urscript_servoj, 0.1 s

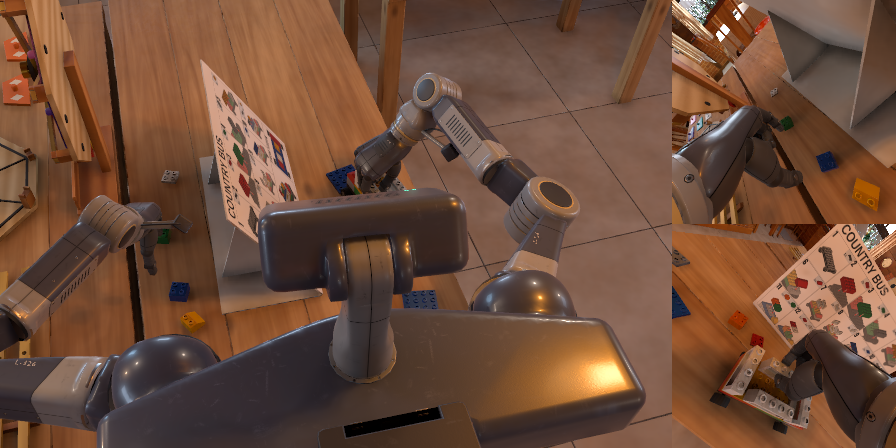R joints 28 78 -73 43 107 -90 -94, 588 -167 90, 7 5 -100, -27 96 2, 0, tips 15 36 123, 16 55 124, 7 45 63, -10 43 56, -22 42 51. L joints 65 90 -95 103 68 -53 35, 522 259 112, 0 0 -100, -98 18 0, 48, tips 15 -3 124, 15 -90 125, 6 -43 74, -10 -40 66, -21 -39 59. Torso joints 486. Base. Camera -319 101 1129, 63 -13 -77, -21 -98 0
servoj([0.4955, 1.3539, -1.2660, 0.7557, 1.8747, -1.5714, -1.6387]) # right
rq_move(255) # right
set_thumb([0.015, 0.036, 0.123]) # right
set_index([0.016, 0.055, 0.124]) # right
set_middle([0.007, 0.045, 0.063]) # right
set_ring([-0.010, 0.043, 0.056]) # right
set_little([-0.022, 0.042, 0.051]) # right
servoj([1.1418, 1.5623, -1.6624, 1.7977, 1.1826, -0.9244, 0.6160]) # left
rq_move(127) # left
set_thumb([0.015, -0.003, 0.124]) # left
set_index([0.015, -0.090, 0.125]) # left
set_middle([0.006, -0.043, 0.074]) # left
set_ring([-0.010, -0.040, 0.066]) # left
set_little([-0.021, -0.039, 0.059]) # left
set_torso([0.486])
set_base([0.000, 0.000, 0.0000])

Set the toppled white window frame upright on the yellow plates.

servoj([0.4992, 1.3600, -1.2762, 0.7620, 1.8881, -1.5677, -1.6353]) # right
set_thumb([0.018, 0.057, 0.115]) # right
set_index([0.021, 0.035, 0.114]) # right
servoj([1.1451, 1.5648, -1.6599, 1.8024, 1.1842, -0.9257, 0.6167]) # left
rq_move(125) # left
set_middle([0.006, -0.043, 0.073]) # left
set_ring([-0.010, -0.040, 0.065]) # left
set_little([-0.020, -0.039, 0.059]) # left
